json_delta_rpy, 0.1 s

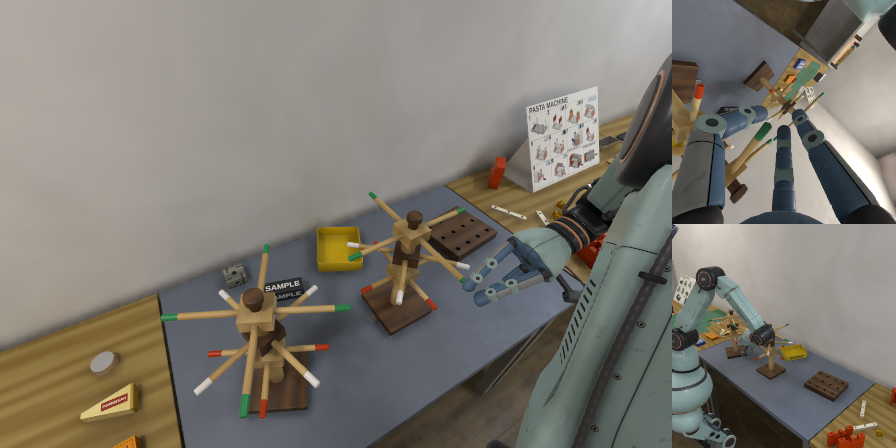R 208 -201 285, 11 86 -49, -9 50 86, 27, tips 0 -30 146, 13 12 156, -15 8 156. Base. Head -29 42. Camera 46 170 730, 65 -35 -67, -48 -88 0

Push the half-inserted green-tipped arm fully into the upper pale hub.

{"arm": {"position": {"x": 1.2, "y": 2.1, "z": 3.2}, "rotation": {"roll": 0.0, "pitch": 1.4, "yaw": -0.8}}}
